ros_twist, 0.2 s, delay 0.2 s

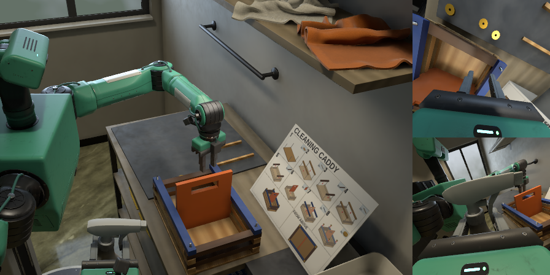R 310 -320 313, -12 99 -1, 98 12 -17, 51. L 564 143 147, 0 -1 -100, 80 60 0, 37. Base. Camera 462 -944 1018, 7 82 -57, 100 -7 3

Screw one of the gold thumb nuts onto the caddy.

right_twist: {linear: {x: 0.000, y: 0.000, z: 0.000}, angular: {x: 0.00, y: 0.00, z: 0.00}}
right_gripper: {position: 0.046}
left_twist: {linear: {x: -0.139, y: 0.128, z: -0.024}, angular: {x: -0.02, y: 0.01, z: 0.72}}
left_gripper: {position: 0.041}
cmd_vel: {linear: {x: 0.000, y: 0.000}, angular: {z: 0.00}}
